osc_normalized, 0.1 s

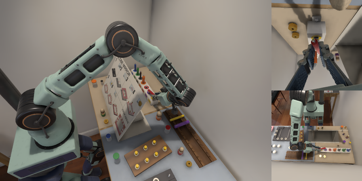R 556 110 86, -4 73 -68, -96 -22 -18, 14. Base. Camera 226 -401 714, 26 67 -70, 93 -37 0

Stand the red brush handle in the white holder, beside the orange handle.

[-0.003, 0.047, 0.023, 0.037, -0.154, 0.169, 0.88, 0.000, 0.000, 0.000]
